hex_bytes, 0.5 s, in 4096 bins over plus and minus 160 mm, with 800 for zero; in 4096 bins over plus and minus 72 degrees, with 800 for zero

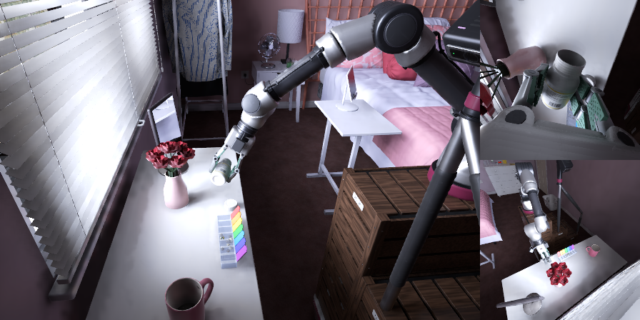R -52 551 809, -48 86 -18, 87 45 -19, 51. Camera 667, 0 53 85, 100 -1 0

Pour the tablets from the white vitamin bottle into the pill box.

A2C6FE85D796A1F62CA18
